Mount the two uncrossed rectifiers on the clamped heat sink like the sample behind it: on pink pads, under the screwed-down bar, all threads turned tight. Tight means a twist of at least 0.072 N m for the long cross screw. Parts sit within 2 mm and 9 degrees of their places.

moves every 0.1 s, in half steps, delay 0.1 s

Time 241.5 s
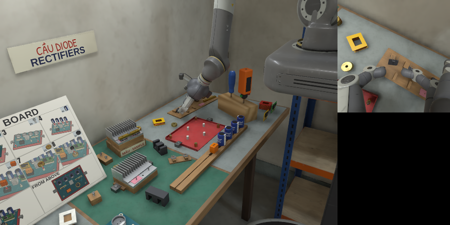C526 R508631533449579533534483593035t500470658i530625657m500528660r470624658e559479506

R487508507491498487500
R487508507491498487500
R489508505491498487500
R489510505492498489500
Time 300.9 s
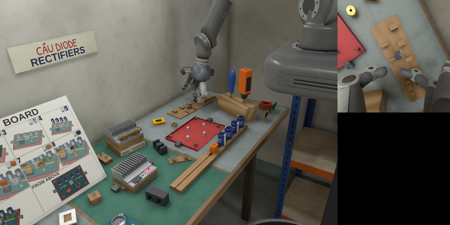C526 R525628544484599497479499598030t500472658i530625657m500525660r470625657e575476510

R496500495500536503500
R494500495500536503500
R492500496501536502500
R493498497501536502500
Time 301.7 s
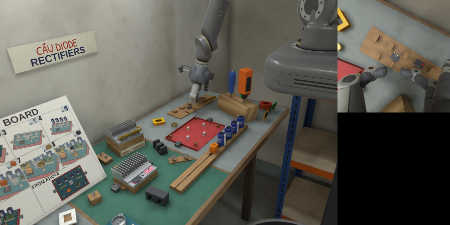C526 R522628543481598509535499594030t500472658i530625657m500525660r470625657e565472505

R490500497502536503500
R492500499502534503500
R493500497501534502500
R493500497501534502500
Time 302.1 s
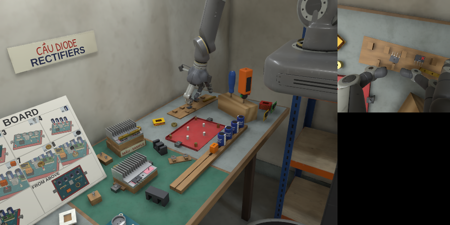C526 R520628542482597515560499580030t500472658i530625657m500525660r470625657e559471501

R492500496502532503500
R493500497501528502500
R494502499501522502500
R494504499501516502500
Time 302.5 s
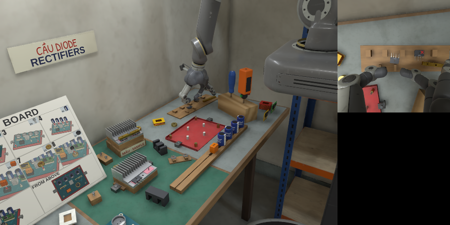C526 R519628542484597520578500563030t500472658i530625657m500525660r470625657e552470497

R499510498500510500500
R500512500
R500508500
hold
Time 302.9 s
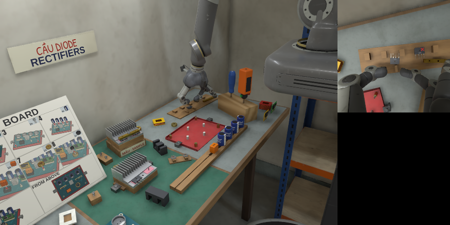C526 R518630542486597521583500556030t500472658i530625657m500525660r470625657e549472496

hold
hold
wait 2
R500504503499500498500
R498508504496500498500
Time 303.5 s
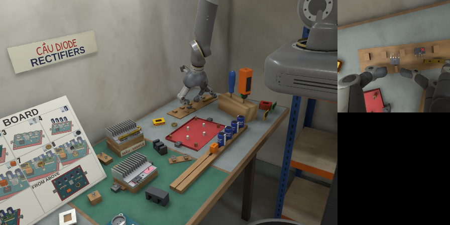C526 R518630542485597521582500557030t500472658i530625657m500525660r470625657e549472496

R497512507491500494500
R497518510489502491500
R494520512489502491500
R495522511490500493500
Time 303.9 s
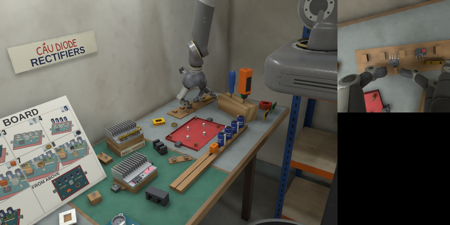C526 R518633543489598516583500556030t500472658i530625657m500525660r470625657e545476495

R499522508494500495500
R501522504
R498516501
R498510501
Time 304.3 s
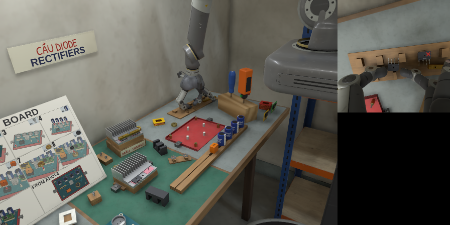C526 R517638545494599510583500556030t500472658i530625657m500525660r470625657e541482496

R500504500
R499502498498500501500
R499502498
hold
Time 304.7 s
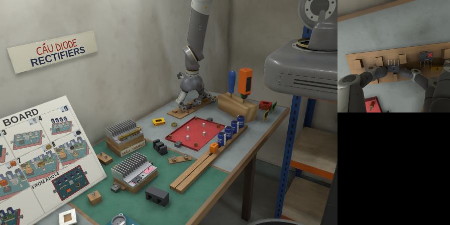C526 R517639545493599510583500556029t500473657i530625657m500525660r470625657e541483496

Rt500504501m500497501
Rt500505501m500496501
hold
Rt500504500m500495500
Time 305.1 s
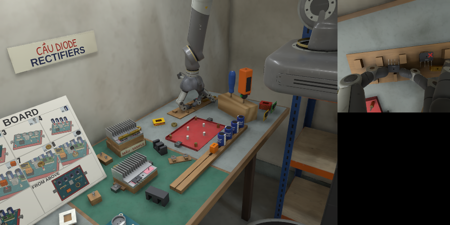C526 R517639545493599510583500556024t500476658i530625657m500522660r470625657e541483496

Rt500499499m500499499
Rt500501498i500497503m500496498r500496504
Ri500493506m500495498r500493506
Rt500502499i500491508r500493506
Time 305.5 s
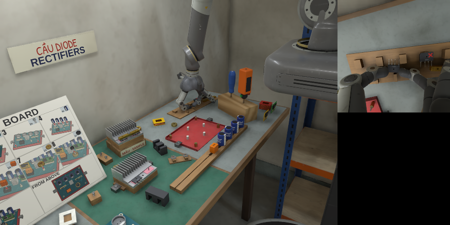C526 R517639545493599510583500556023t500476657i530624658m500522659r470623658e541483496

Ri500492506r500492506
Ri500492506r500492506
Ri500492506r500492506
Ri500492505r500492506
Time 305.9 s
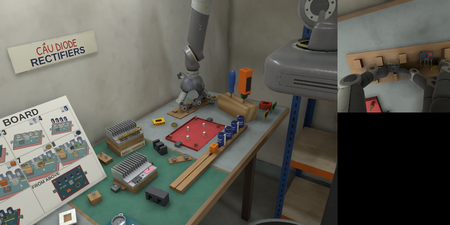C526 R517639545493599510583500555023t500475658i530615665m500521660r470616664e541483496

Ri500492505r500492505
R500500500
Ri500492505r500494504
R500498500i500492505r500492505
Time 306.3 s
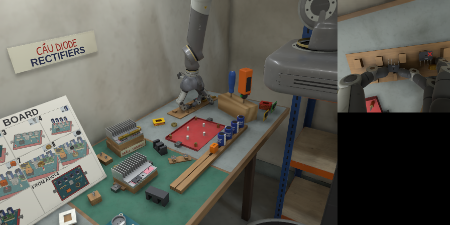C526 R517639545494599511583499556023t500475658i530610668m500521660r470612667e540483495

R500492500
R500486500i500493504r500493504
R500480500t500504499i500495503r500494503
R500470500i500496502r500495503
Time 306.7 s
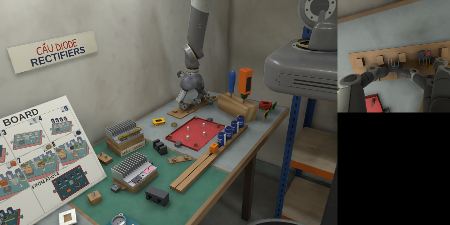C526 R517636545494599510583500556023t500475658i530603672m500521660r470605671e541481495

R500460500
R500444497500496500500
R503434488500492500500
R512440469500482500500
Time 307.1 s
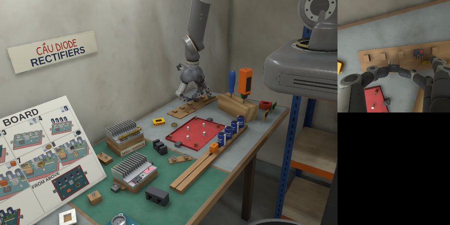C526 R517628544493599510582500557022t500476658i530600674m500521660r470601674e543474493

R521458450499470498500
R523480444499464498500
R521496440500464500500
R524500441500464500500
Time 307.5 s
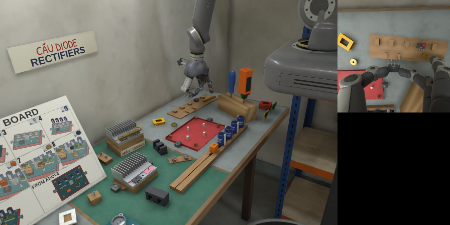C526 R522618533491599509567500574022t500476658i530600674m500521660r470601674e549462489

R524500438499464498500
R524500438499464498500
R523502439499464498500
R524500441497464500500
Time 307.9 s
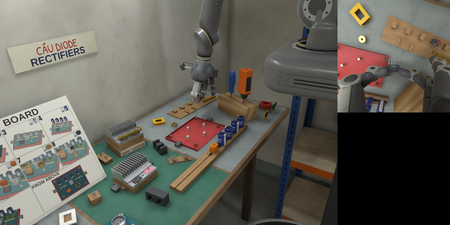C526 R527618520490599506543499590022t500476658i530600674m500521660r470601674e555458489

R524500441497464500500
R522500442500464500500
R518500440500464500500
R515500442499464498500
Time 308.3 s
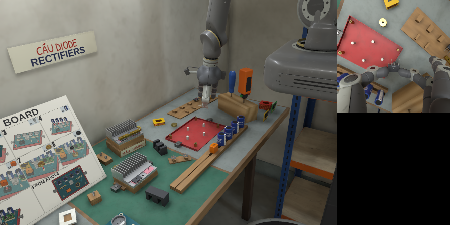C526 R532619506489599503516499599022t500476658i530600674m500521660r470601674e559455489

R512500445499464498500
R509500444500462500500
R507500445500462500500
R504500448499464498500
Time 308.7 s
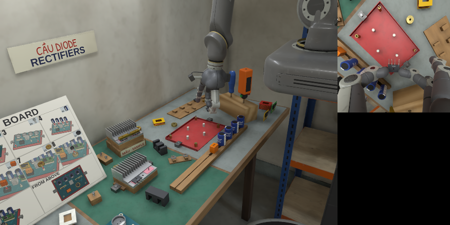C526 R534618494489599500487498599022t500476658i530600674m500521660r470601674e559453487

R500500448499464498500
R497500448500464500500
R494500450500464500500
R491500450500464500500
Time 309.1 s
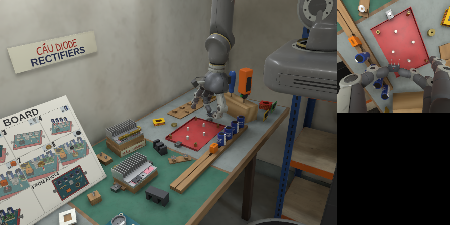C526 R534619482490599497460499592022t500476658i530600674m500521660r470601674e555452483

R488500452500464500500
R486500453500464500500
R483500453500464500500
R483500453500464500500
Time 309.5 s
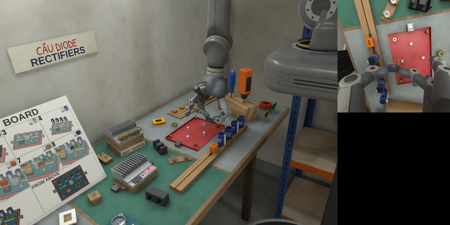C526 R531619472491599495436498577022t500476658i530600674m500521660r470601674e549452478

R481500454500464500500
R480500455500462500500
R480500455500462500500
R475500456500464500500
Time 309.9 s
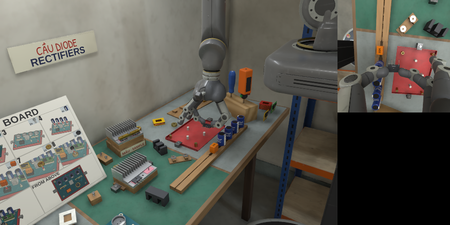C526 R527619461493599493417498555022t500476658i530600674m500521660r470601674e543451470

R472500458500464500500
R469500458500464500500
R466500460500464500500
R462500461500464500500
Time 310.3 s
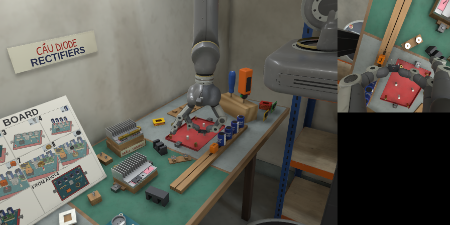C526 R521619452495600491405498530022t500476658i530600674m500521660r470601674e537452463

R460500462500464500500
R457500462500464500500
R453500462500464500500
R450500465498462501500
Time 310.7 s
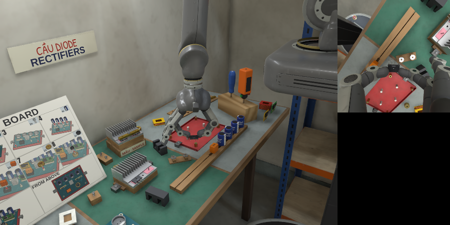C526 R511619443498600491400498502022t500476658i530600674m500521660r470601674e533453457

R448498466500462503500e488514501
R448498469501464502500
R445500468500464500500
R442500468500464500500
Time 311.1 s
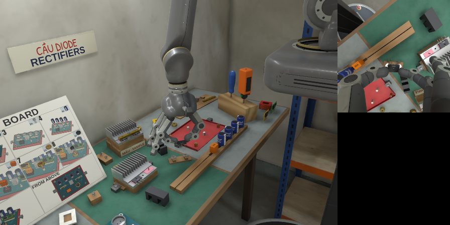C526 R500619436500600491404497473022t500476658i530600674m500521660r470601674e530456456

R446500470500468503500
R469500481500480503500
hold
hold
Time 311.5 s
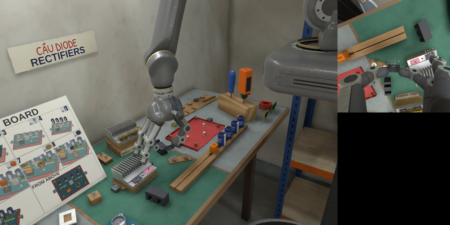C526 R491619430501600491411497455022t500476658i530600674m500521660r470601674e526460456

R501498502
hold
hold
R475500486500484500500
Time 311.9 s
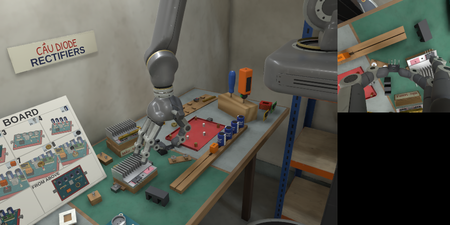C526 R491619431501600491411497455022t500476658i530600674m500521660r470601674e526460456

R450500472500468500500
R441500466500464500500
R446502467500464500500
R453510472501468502500
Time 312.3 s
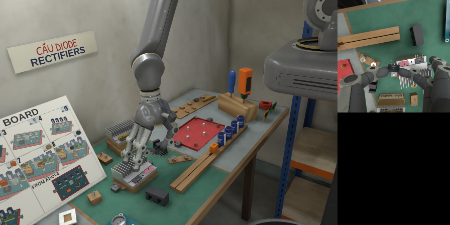C526 R482619426503600491421497439022t500476658i530600674m500521660r470601674e523464456

R458522476501474502500
R473534483500484500500
R487538492500490500500
R496530498
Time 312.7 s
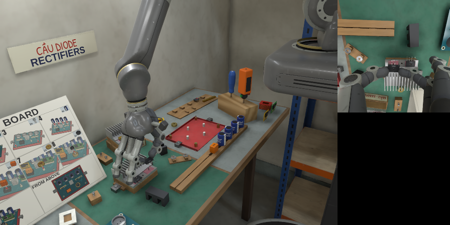C526 R473623421505600492434497425022t500476658i530600674m500521660r470601674e517472455

R500518500
R501508502
hold
R500500500
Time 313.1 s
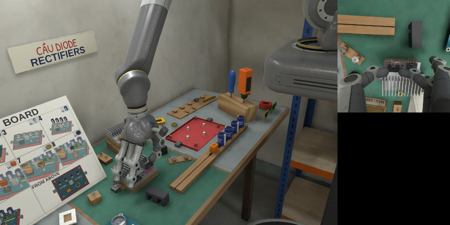C526 R473628420505600492436497423022t500476658i530600674m500521660r470601674e515476454

hold
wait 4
R501502502
R501504504499502498500
R500504503
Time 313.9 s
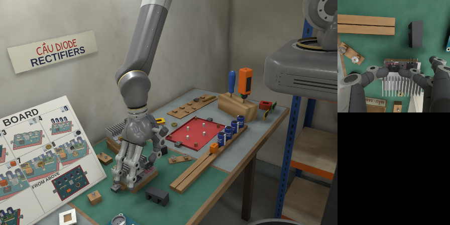C526 R473628420505600492436497423022t500476658i530600674m500521660r470601674e515476454

R498506501
R500506500
R503506500
R501506502
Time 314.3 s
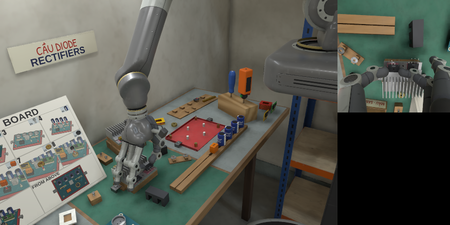C526 R473629421505600492435497424022t500476658i530600674m500521660r470601674e515477455

R500504500
R500504500
R500504500
hold
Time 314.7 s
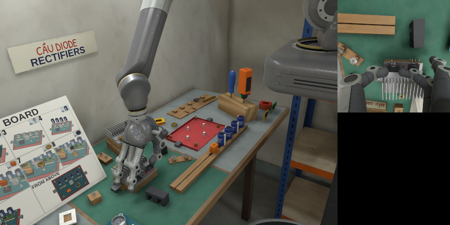C526 R473631421505600492435497424022t500476658i530600674m500521660r470602673e514478455

hold
R500504500
R500508500
R500508500500500500500
R500506500
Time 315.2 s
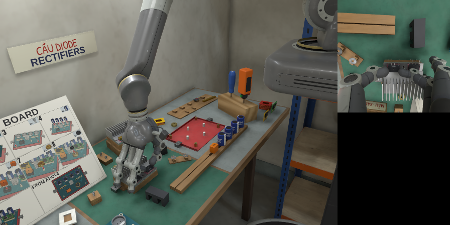C526 R473631421505600492435497424022t500476658i530600674m500521660r470603673e514479454

R500506500
hold
hold
hold
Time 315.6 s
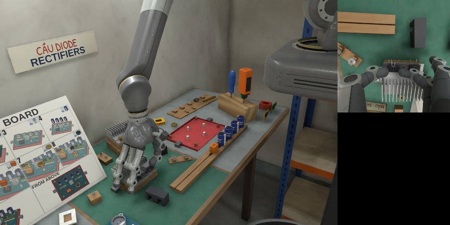C526 R473632421505600491435496424022t500476658i530600674m500521660r470603672e514479454

Rt500502499r500498501
Rt500501500m500499500r500499500
Rt500499500m500501500r500499500
Rt500498500m500503500r500500501
Rt500497500r500499501
